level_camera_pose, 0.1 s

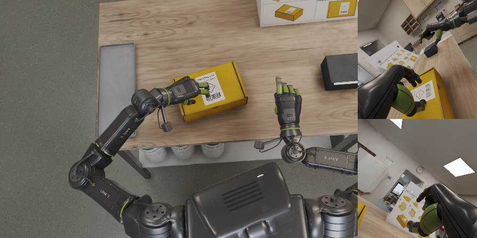R 211 1148 489, -6 47 88, -3 -88 47, 33, tips 15 14 124, 15 80 125, 7 43 74, -10 40 66, -21 39 60. L -48 1181 480, 37 91 19, -82 41 -39, 39, tips 15 -19 124, 25 -74 126, 5 -74 126, -10 -41 65, -22 -39 59. Base. Camera 2179, -9 94 32, 100 10 0
R553787372494547588497412547033t500500500i500500500m500500500r500500500l500500500 L488795370537591519418541461039t500500500i500500500m500500500r500500500l500500500 B500500500

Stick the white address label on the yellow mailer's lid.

L477791366537591518418541461038t500499500i499501499m500501499r500500501
